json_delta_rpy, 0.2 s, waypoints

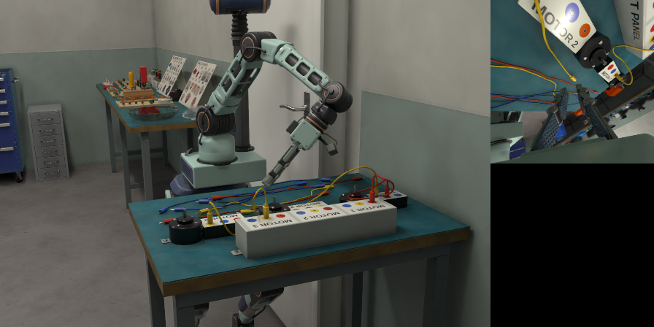R 542 11 916, -13 -63 -77, 85 -46 23, 22. Base. Camera 1827 -480 1333, -92 30 -26, 32 95 -2

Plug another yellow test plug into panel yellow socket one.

{"arm": {"position": {"x": -3.6, "y": -11.0, "z": -16.5}, "rotation": {"roll": -2.3, "pitch": 4.3, "yaw": 3.6}}, "base": {"forward": 0.0, "left": -0.2, "turn_left": 0.0}}
